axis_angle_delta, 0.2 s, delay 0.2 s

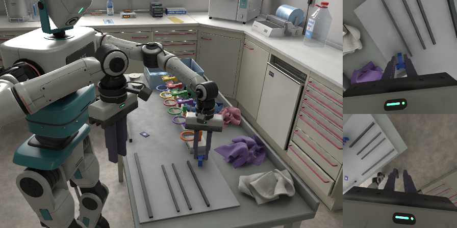R 400 -331 253, 0 0 -100, -31 -95 0, 24. L 595 -15 56, 1 -6 -100, -99 -11 -1, 29. Base. Camera 662 -929 738, -17 85 -49, 98 22 3

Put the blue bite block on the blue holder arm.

right position: 0.0 0.0 0.0
left position: 0.0 0.0 -2.3; rotation: -0.84 -0.49 0.24 0.1
